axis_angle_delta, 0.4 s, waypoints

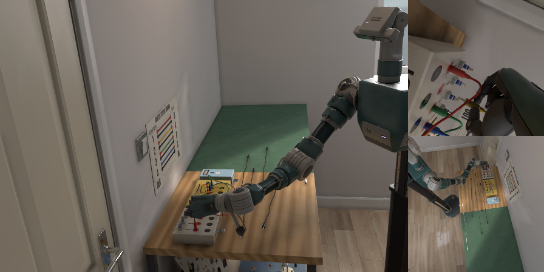R 715 -187 106, 6 -95 -32, 100 8 -5, 0, tips 19 35 106, 19 56 108, 7 45 65, -10 43 57, -21 41 52. Base. Camera 1047 1066 851, -28 -90 -34, -94 32 -8

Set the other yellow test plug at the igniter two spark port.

position: 0.0 0.2 -2.6; rotation: -0.36 0.93 0.02 2.0; thumb: -0.1 0.4 -0.2; index: 0.1 -0.4 -0.2; middle: 0.0 0.0 0.0; ring: 0.0 0.0 0.1; little: 0.0 0.0 0.0
base: 0.0 0.0 0.0
